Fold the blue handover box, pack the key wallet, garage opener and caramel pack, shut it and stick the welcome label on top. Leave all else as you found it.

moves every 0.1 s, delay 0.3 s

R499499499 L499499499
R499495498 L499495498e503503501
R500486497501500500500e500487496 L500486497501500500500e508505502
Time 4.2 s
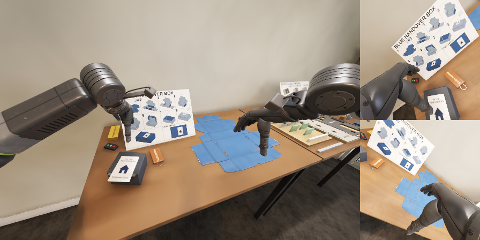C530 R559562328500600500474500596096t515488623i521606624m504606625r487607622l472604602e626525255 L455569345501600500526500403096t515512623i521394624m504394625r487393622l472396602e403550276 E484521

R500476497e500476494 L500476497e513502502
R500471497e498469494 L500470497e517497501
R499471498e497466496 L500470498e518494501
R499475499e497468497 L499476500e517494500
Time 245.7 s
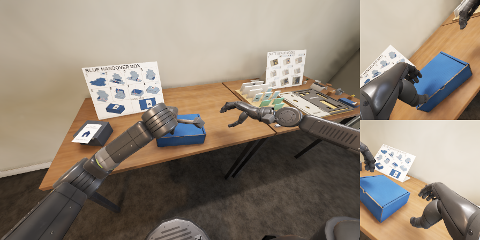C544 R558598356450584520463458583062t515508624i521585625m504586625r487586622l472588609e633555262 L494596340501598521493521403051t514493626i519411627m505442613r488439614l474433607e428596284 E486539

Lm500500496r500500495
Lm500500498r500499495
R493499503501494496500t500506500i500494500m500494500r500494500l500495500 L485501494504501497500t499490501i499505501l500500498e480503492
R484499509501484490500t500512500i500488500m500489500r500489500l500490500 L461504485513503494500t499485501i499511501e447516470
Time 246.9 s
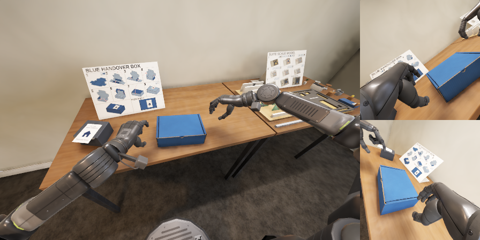C544 R544599364473596503416475548028t516527623i521569625m504571625r487570622l472572609e619560292 L459600328522578558493561421036t515488624i515418625m506456574r490460566l479461560e382604233 E486539

R478499511502478486500 L431508487507502498500t500496500i500506500r500500499
R488499505501488492500m500503501 L430507490503501499500t500503500i500497500m500500501r500500501l500500501
L431506491t500501500i500498500
L432505492
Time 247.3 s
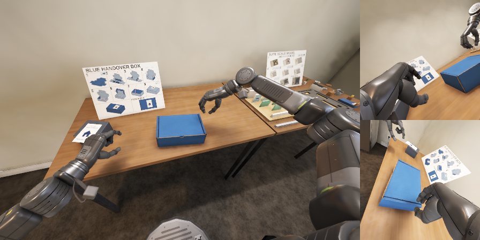C544 R535599371496600499401496513019t516532623i521565624m504567625r487570622l472572609e602558309 L433602321531563571494576435030t515484624i515423625m506456574r490460566l479461559e374594203 E486539

L432506492
L431506492r500500499
L444504494
L470501497
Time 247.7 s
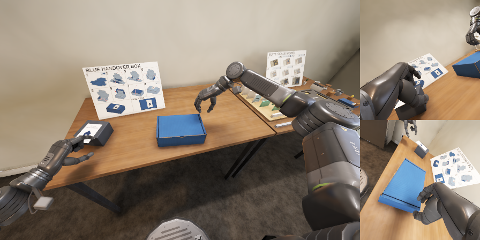C544 R533599371500600500400500506029t515525625i521569625m504569625r487570622l472572609e600558310 L406604317532562571494577436032t515486624i515421625m506456575r490460567l478461560e374587192 E486539

hold
hold
hold
hold
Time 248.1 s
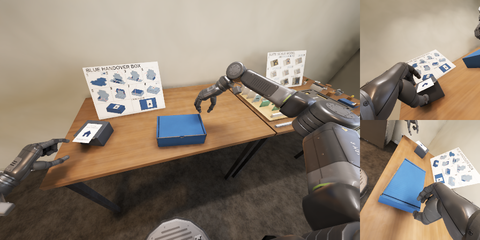C544 R534599371500600500400500507029t515525625i521569625m504569625r487570622l472572609e601558310 L389606315533562572494577436032t515486624i515421625m506456575r490460566l478461560e374585190 E486539

hold
R501500500 L501500500
R502500500 L502500500
hold
hold
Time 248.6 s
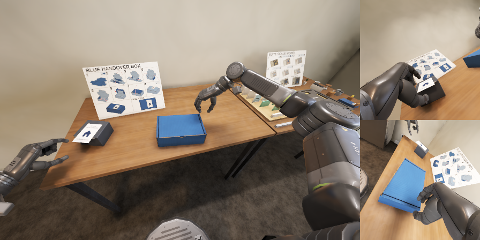C544 R534599371500600500400500507029t515525625i521569625m504569625r487570622l472572609e600558310 L389606316532562572495577436032t515486624i515421625m506456575r490460566l478461560e374585190 E486539

hold
L500510507508500499500t500497500i500503500
L500521516516500499500t500495500i500505500
L502523523516500499500t500495500
L503514525512501499500t500496500i500504500
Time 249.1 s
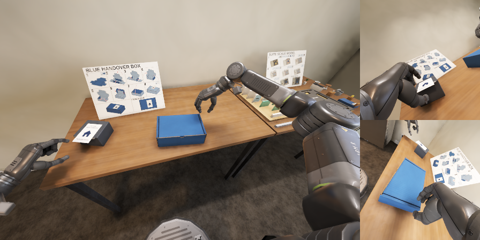C544 R534599371500600500400500507029t515525625i521569625m504569625r487570622l472572609e600558310 L388607316532560574495579439032t515485624i515421625m506456575r490460566l478461560e375589191 E486539

L503506524t500496500i500504500e513524526
L503502521t500496500i500504500e506512522
R501499499 L502499516t500496500i500504500e501504516
L501499512t500496500i500504500e499502512
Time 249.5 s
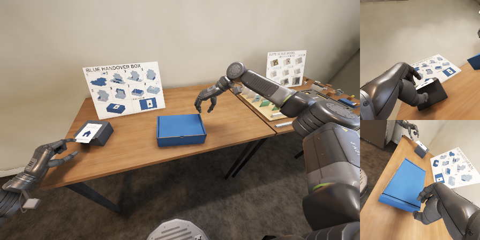C544 R534599371500600500400500507029t515525625i521569625m504569625r487570622l472572609e601558310 L389614325534546582496588453024t515481624i515426625m506456575r490460566l478461560e384608201 E486539

L501499507t500496500i500504500e499501507
Lt500496500i500504500e500500502
Lt500496500i500504500
Lt500496500i500504500
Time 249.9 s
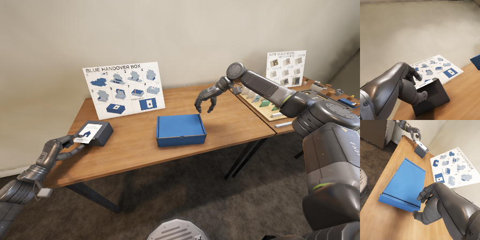C544 R534599371500600500400500507029t515525625i521569625m504569625r487570622l472572609e600558310 L390614332534545582496588453016t515475624i515431625m506456575r490460566l478461560e384609207 E486539

Lt500496500i500504500
Lt500496500i500504500
Lt500496500i500505500
Lt500496500i500505500
